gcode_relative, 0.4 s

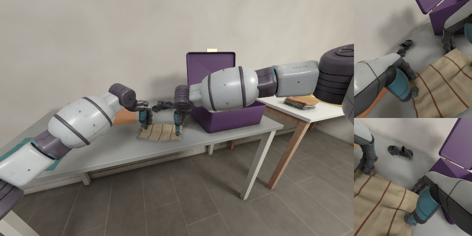R 870 -208 821, 4 5 -100, 90 -44 1, 76, tips 21 10 153, 30 105 155, 6 107 154. L 941 -33 830, 2 -6 -100, -90 44 -5, 29, tips 23 -37 151, 30 -83 153, 6 -89 153. Base. Head -16 28. Camera 278 -25 1210, 85 -24 -47, -28 -96 0

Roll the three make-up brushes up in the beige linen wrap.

T1 G91 G1 X-0.2 Y0.1 Z-0.5 A0.0 B0.0 C0.0 S27.7
T1 M100 (thumb) 2.2 31.5 -4.2
T1 M100 (index) 0.0 -23.2 -2.2
T1 M100 (middle) 0.0 -15.0 -1.3
T2 G91 G1 X2.0 Y-0.7 Z-1.3 A0.0 B0.0 C0.0 S30.2
T2 M100 (thumb) -1.1 4.4 2.8
T2 M100 (index) 0.0 -3.4 1.8
T2 M100 (middle) 0.0 -1.6 1.4
